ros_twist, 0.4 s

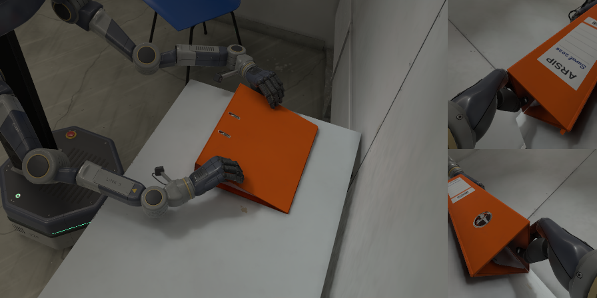R 793 -113 58, 65 55 -52, 24 49 83, 0, tips 15 37 124, 20 55 125, 4 50 124, -13 50 122, -27 51 110. L 804 190 57, 75 -40 -53, -33 46 -82, 0, tips 15 -40 124, 21 -57 126, 4 -52 124, -12 -51 122, -28 -53 109. Camera 964 -787 987, -19 61 -77, 93 37 6

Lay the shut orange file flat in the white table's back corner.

right_twist: {linear: {x: -0.002, y: 0.000, z: -0.020}, angular: {x: 0.00, y: 0.00, z: 0.00}}
right_gripper: {position: 0.000}
right_thumb: {thumb_x: 0.000, thumb_y: 0.000, thumb_z: 0.000}
right_index: {index_x: 0.000, index_y: 0.000, index_z: 0.000}
right_middle: {middle_x: 0.000, middle_y: 0.000, middle_z: 0.000}
right_ring: {ring_x: 0.000, ring_y: 0.000, ring_z: 0.000}
right_little: {little_x: 0.000, little_y: 0.000, little_z: 0.000}
left_twist: {linear: {x: 0.001, y: 0.002, z: -0.020}, angular: {x: 0.00, y: 0.00, z: 0.00}}
left_gripper: {position: 0.000}
left_thumb: {thumb_x: 0.000, thumb_y: 0.000, thumb_z: 0.000}
left_index: {index_x: 0.000, index_y: 0.000, index_z: 0.000}
left_middle: {middle_x: 0.000, middle_y: 0.000, middle_z: 0.000}
left_ring: {ring_x: 0.000, ring_y: 0.000, ring_z: 0.000}
left_little: {little_x: 0.000, little_y: 0.000, little_z: 0.000}
